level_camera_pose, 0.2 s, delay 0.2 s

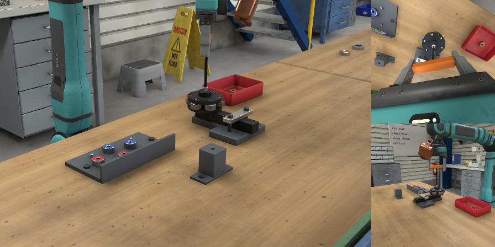R 52 288 1181, 0 100 1, 10 -1 100, 83. Camera 483, 1 38 93, 100 -1 0
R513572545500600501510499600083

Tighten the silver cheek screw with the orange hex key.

R513572546500600500590500543073
